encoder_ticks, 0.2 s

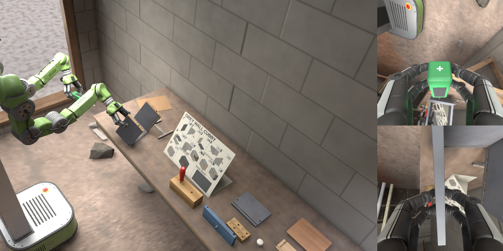R joints -11 -1 64 43 -14 -117 24, 598 -301 983, 23 -77 -60, 96 28 1, 8, tips 18 -12 145, 18 11 146, -18 12 146, -18 -12 146. L joints 18 3 50 53 92 -149 -109, 530 215 893, 0 -50 -87, 96 26 -15, 35, tips 19 24 146, 18 -27 145, -18 -26 145, -18 25 146. Torso joints 712. Base. Camera -189 -1561 2340, 53 51 -67, 74 -66 8
1923,2033,2776,2542,1888,720,2320,8,18,-12,145,18,11,146,-18,12,146,-18,-12,146,2248,2085,2621,2653,3094,353,811,35,19,24,146,18,-27,145,-18,-26,145,-18,25,146,712,0,0,2048

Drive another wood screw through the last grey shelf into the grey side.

1851,2030,2722,2527,1756,723,2409,0,18,23,122,18,-35,108,-18,-36,108,-18,34,109,2250,2084,2623,2652,3098,352,811,20,18,-14,125,16,23,116,-18,24,115,-18,-24,116,713,0,0,2048
